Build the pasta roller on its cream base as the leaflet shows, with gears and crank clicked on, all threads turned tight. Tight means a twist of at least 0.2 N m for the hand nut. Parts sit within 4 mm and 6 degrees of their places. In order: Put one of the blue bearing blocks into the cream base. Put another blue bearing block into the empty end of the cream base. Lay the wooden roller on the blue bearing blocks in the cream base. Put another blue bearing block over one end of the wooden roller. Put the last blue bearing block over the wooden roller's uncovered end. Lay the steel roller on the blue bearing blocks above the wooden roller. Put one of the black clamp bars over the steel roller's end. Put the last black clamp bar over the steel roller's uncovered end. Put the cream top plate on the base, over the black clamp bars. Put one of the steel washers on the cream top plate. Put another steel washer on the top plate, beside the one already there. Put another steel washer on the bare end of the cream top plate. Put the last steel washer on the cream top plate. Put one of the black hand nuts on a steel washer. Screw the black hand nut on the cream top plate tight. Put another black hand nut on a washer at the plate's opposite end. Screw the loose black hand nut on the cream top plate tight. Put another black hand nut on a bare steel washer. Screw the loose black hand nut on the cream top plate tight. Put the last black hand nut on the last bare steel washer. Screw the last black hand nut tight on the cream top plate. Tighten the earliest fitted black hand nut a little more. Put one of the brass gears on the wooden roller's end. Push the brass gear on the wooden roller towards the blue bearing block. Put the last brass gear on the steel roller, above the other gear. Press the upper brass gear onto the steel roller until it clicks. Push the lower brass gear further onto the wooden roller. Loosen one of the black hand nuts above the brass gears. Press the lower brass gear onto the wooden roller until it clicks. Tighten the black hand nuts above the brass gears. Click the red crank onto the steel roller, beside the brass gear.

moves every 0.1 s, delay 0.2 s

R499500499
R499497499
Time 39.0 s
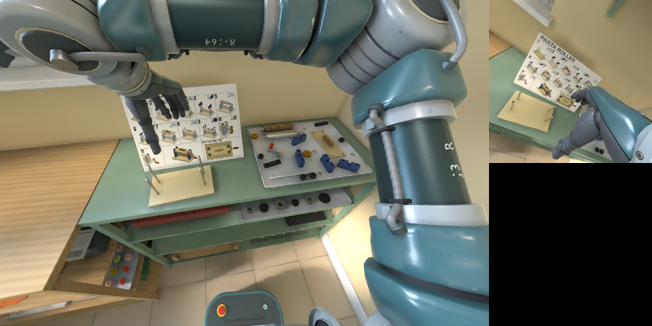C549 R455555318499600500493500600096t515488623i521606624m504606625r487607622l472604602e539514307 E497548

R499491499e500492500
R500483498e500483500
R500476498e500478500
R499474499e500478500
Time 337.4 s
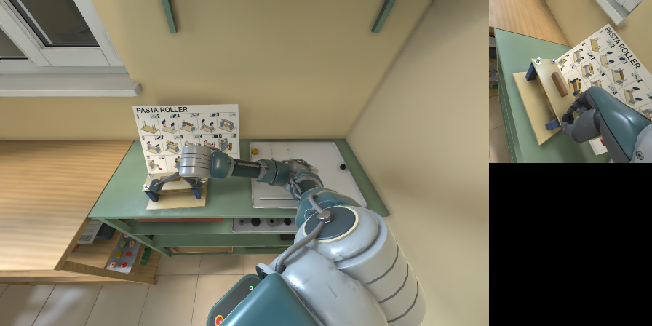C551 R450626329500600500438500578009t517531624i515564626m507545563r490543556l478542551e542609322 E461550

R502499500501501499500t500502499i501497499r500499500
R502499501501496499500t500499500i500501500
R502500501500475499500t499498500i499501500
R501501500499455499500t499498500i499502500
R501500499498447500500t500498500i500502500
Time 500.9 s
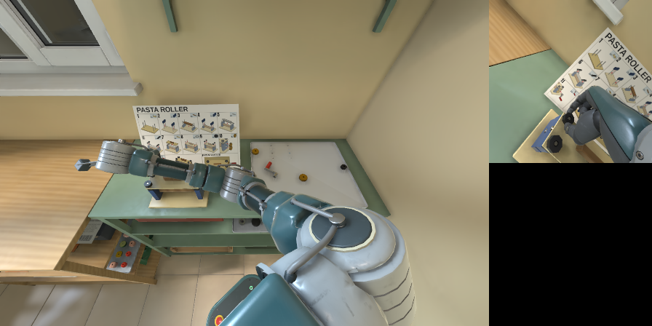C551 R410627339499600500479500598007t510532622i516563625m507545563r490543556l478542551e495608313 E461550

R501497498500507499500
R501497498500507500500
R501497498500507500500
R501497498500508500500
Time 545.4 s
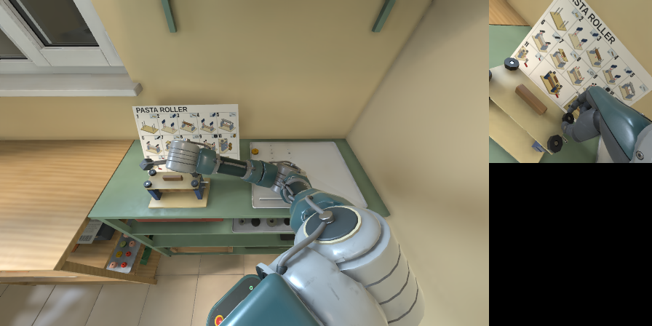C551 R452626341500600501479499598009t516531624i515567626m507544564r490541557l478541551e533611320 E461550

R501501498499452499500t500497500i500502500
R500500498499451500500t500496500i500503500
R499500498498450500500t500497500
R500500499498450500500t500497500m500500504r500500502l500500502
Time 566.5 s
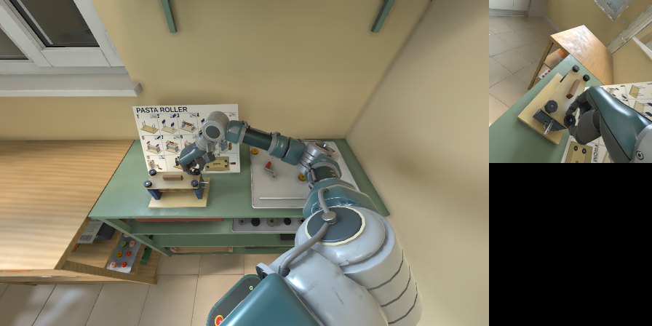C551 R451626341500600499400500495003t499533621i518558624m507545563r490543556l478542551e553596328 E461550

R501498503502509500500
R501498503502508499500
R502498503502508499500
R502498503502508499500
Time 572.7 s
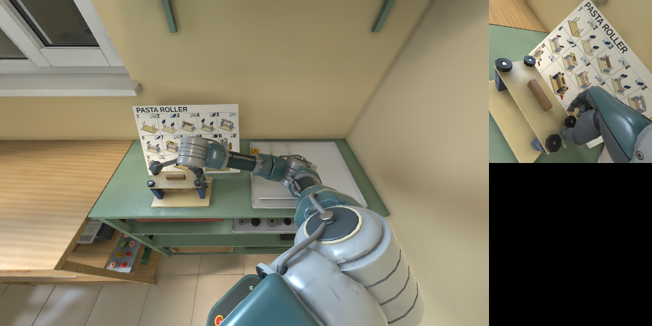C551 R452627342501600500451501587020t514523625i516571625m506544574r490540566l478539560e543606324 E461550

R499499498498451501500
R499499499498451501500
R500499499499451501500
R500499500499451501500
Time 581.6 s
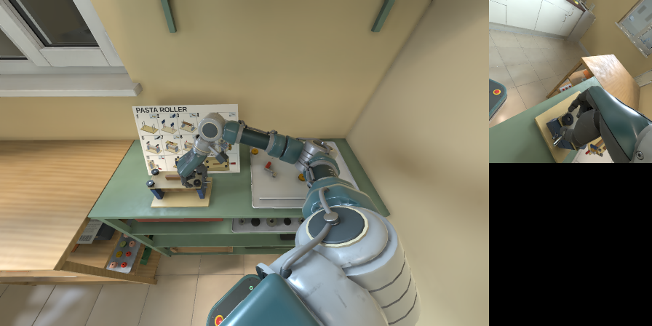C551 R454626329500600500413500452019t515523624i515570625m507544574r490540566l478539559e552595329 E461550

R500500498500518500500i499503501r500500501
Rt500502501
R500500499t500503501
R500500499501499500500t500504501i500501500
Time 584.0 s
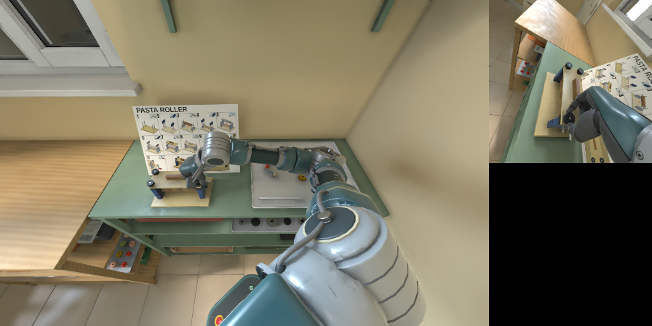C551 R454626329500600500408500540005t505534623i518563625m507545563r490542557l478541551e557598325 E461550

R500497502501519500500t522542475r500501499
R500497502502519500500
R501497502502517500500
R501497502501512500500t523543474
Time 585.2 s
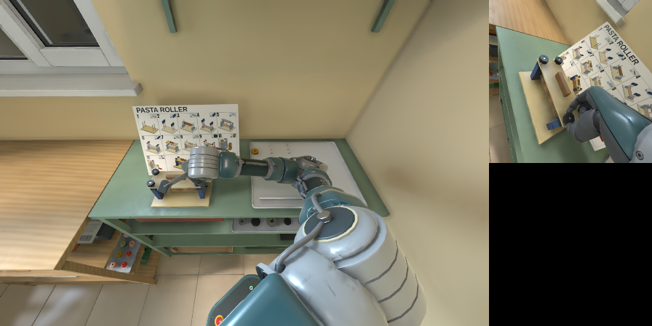C551 R454626329499600500438500578005t506534623i518563624m507545563r490543555l478542551e548606323 E461550

R502497502501508499500
R501497502501508499500
R501497502501508500500
R502497502501508500500
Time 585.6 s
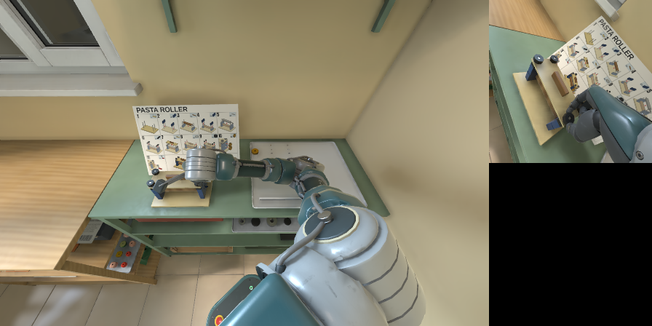C551 R455626329499600500445500583005t505534623i518563624m507545563r490543555l478542551e546607323 E461550

R502497501501508499500
R502497501501508499500
R502497502500508500500
R502497502500508500500
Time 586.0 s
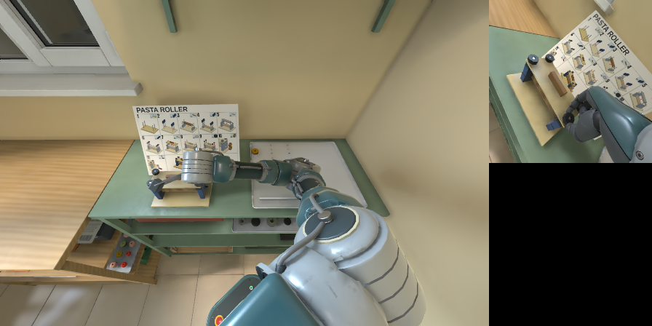C551 R455626329499600500452499588005t505534623i518563625m507545563r490543555l478542551e544608322 E461550

R500499498501499500500
hold
hold
hold
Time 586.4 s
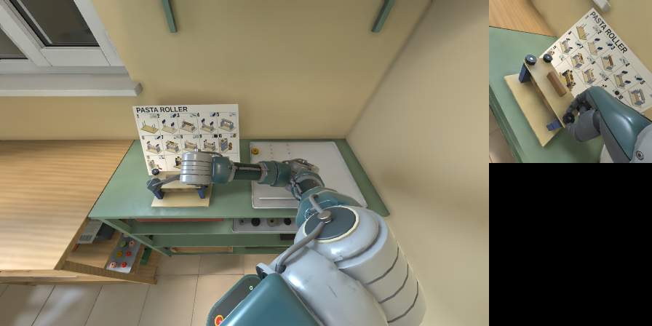C551 R454626328498600501453499588005t505534623i518563625m507545563r490543555l478542551e543609322 E461550

hold
Rt519532485i503470486
Rt506510498i500491498
Rt500499500i500501500
R501499499t501499500i500502500
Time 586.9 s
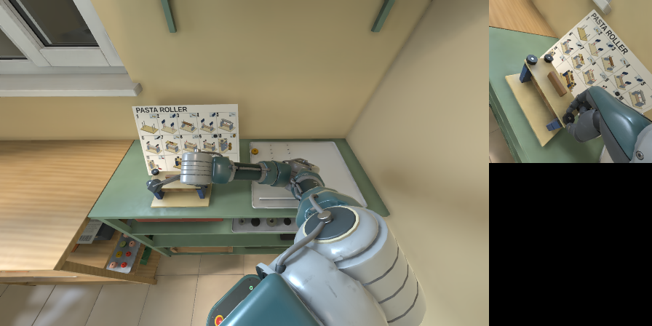C551 R454626328498600501453499588005t505534623i518563625m507545563r490543555l478542551e543609322 E461550

Rt502499500i500502500
Rt502498500i500502500
Rt503492500i499506500m500499502r500499502l500499501
Rt507488501i498509500m500499506r500498504l500499503
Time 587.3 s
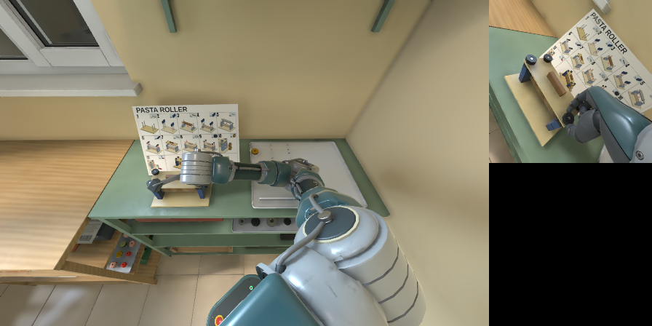C551 R454626329499600501454499589009t505532623i518567625m507545563r490543555l478542551e543609322 E461550

Rt507492501i497508500m500498507r500498507l501498506
Rt506497501i498503500m499499507l500500504
R500498498i499498500m499500505l500500502
R500491498t502501500i499496500r500500502l500500502
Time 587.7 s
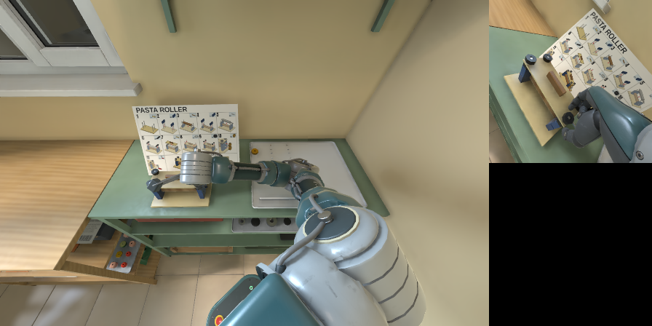C551 R454626329499600501454499589023t512521624i516576625m507543570r490541561l478540555e542609322 E461550

R499485499t502496500i500501500m500501502r500500502
R499483499t501496500i500502500r500500502
R500486498r500500502l500500502
R500492498
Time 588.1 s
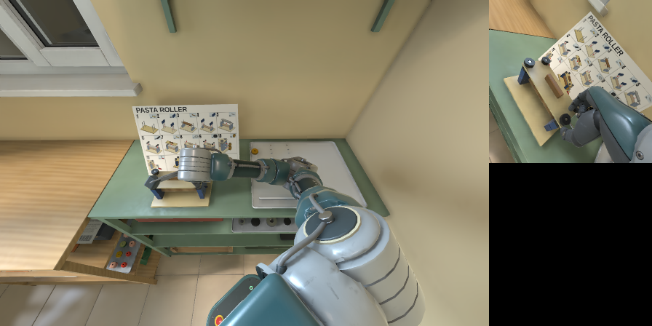C551 R454622329499600501454499589024t515520624i515574625m506543574r490541564l478540557e541608323 E461550

hold
R500499499l501499501
hold
hold
R500500499
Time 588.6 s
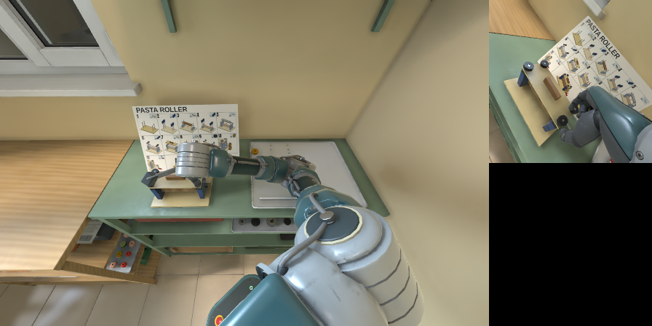C551 R454619329499600501454499589026t515518624i515575625m506544574r490541566l479539560e539607324 E461550

R500499502e503503498
R501499505501500501500e503507494
R502499508501501503500e505512490
R505500512502502503500e506516486
R509501516502503503500e507519481
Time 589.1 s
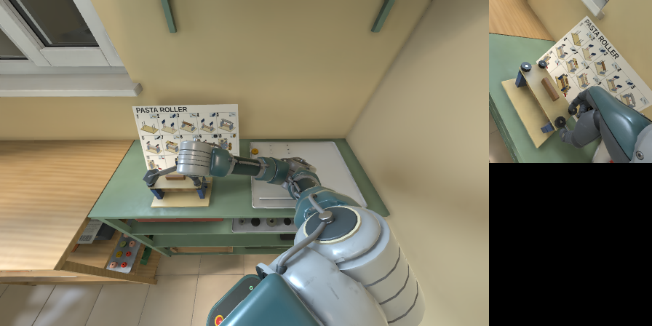C551 R455619331498600501454498589026t515518624i515575625m506544574r490541566l479539560e540608323 E461550

R515503520503504502500e509522477
R522505524504506501500e511523474
R531509527504507499500e513523470
R541513529504509497500e515523466
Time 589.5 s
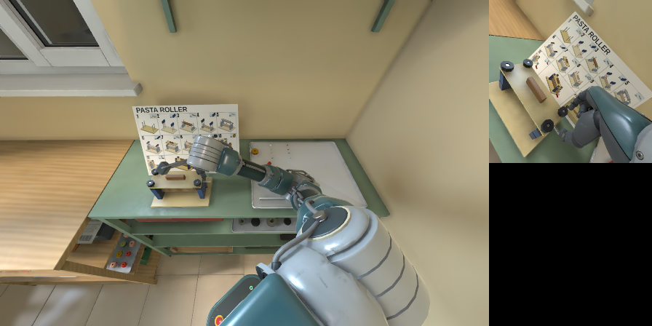C551 R460620339494600504459494591026t515518624i515576625m506544574r490541566l479539560e543616315 E461550

R551518529504511494500e517522463
R562521527503512491500e518519461
R571523523503513489500e520516458
R579524517502513486500e521514457
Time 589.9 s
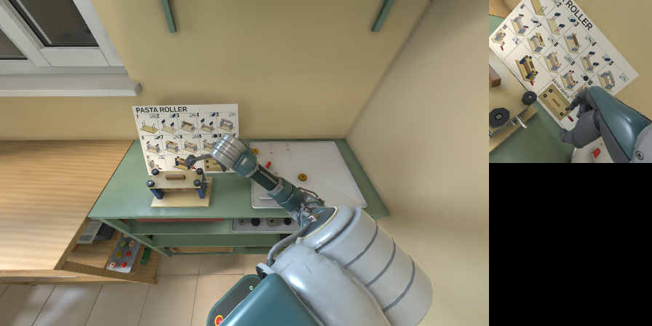C551 R480627353501600509472491596026t515518624i515576625m506544574r490541566l479539560e549626301 E461550

R585524510501513484500e521510458
R588522503500513482500e520507459
R586518496499513482500e519504462
R581513491498511482500e518501466
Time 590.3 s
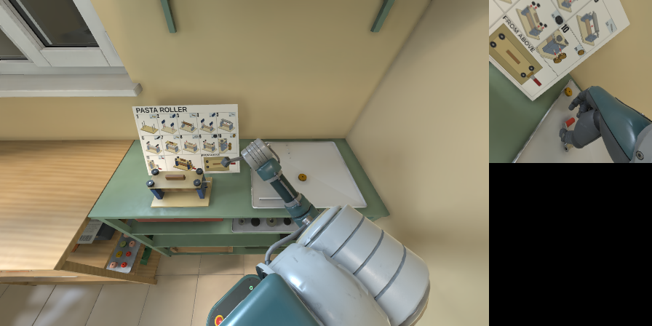C551 R516638360524597508489494599026t515518624i515576625m506544574r490541566l479539560e558632283 E461550

R573509487498510483500e516499470
R562505486498508485500e513497474
R549502486497506488500e510497480
R535500489498505491500e507497487
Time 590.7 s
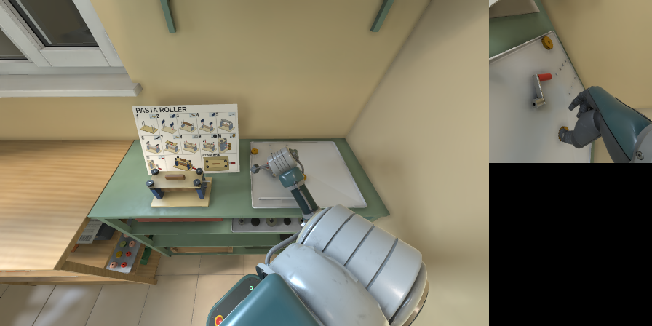C551 R551643356548588500504498600026t515518624i515576625m506544574r490541566l479539560e565633268 E461550

R520500493499503495500e504499493
R507500497e502499497
R500499499500500499500
hold
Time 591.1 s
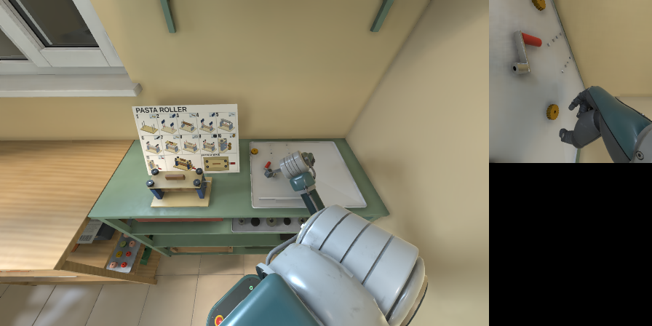C551 R565643352557582494510500600026t515518624i515576625m506544574r490541566l479539560e568632261 E461550

hold
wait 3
R499500500
hold
hold
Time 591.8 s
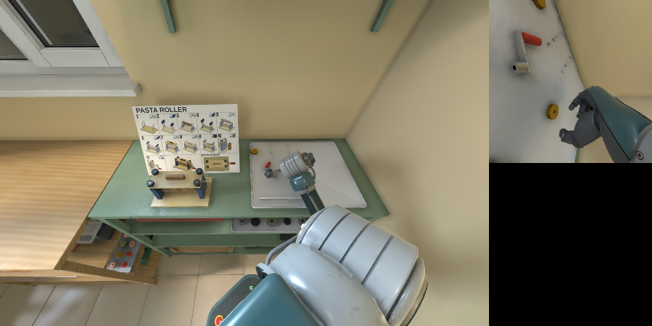C551 R565643352557582494510500600026t515518624i515576625m506544574r490541566l479539560e569632261 E461550

R499499499
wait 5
R498510504
R498520509t500502500i499498500
R498524507t500508500i499492500
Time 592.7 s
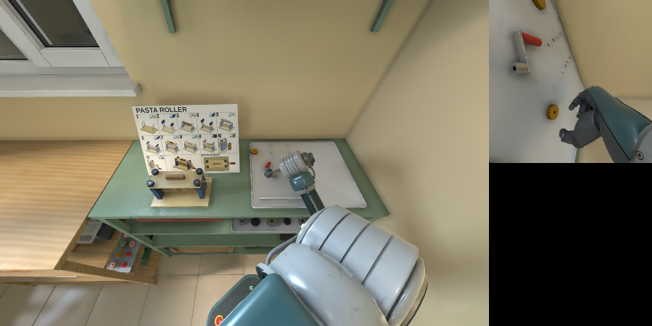C551 R565643352557582495510500600026t515518624i515576625m506544574r490541566l479539560e569632262 E461550

R499522502t500512500i500489500
R500513499t500501500i500498500
R500504499t501506499i501494499m500500499r500500499l500500499
Rt502511497i502488497m500500497r500500497l500500497
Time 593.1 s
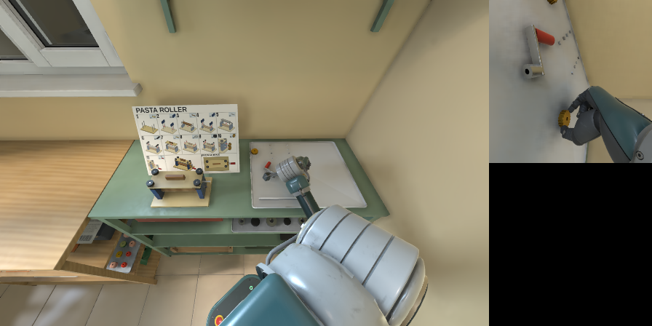C551 R564653354557582494510500600015t514525624i515568625m506544574r490541566l479539560e567633260 E461550

Rt502517495i503483495l501500497
Rt501514496i502486496m500500497r500500497
Rt500511498i501489497m500500497r500500497l501501497
Rt501512497i502487496m500500497
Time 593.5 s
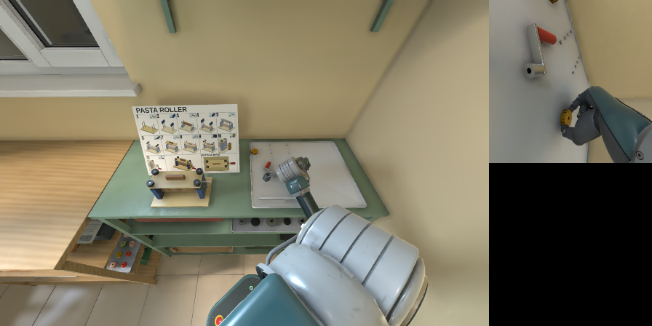C551 R564653355557582495510500600013t515527624i516567625m506544571r490540563l479539557e567633260 E461550

Rt501513497i502487497m500500497r500500497l500500498
R499498499m500500497r500500497l500500498
R499488499t502515496i502485496m500500497l500500498
R500475499m500500497r499501498l500501498
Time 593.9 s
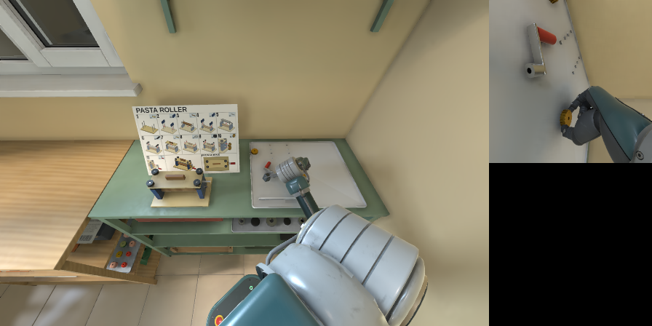C551 R564653355557582495510500600014t515527624i516567625m506544567r491540560l479540554e567633260 E461550

R500462499t501516496i501484495m500500497r499501498
R500457499i502484495m500501498l500501499
R500463499
R500473499r500502499l500501499e505495515
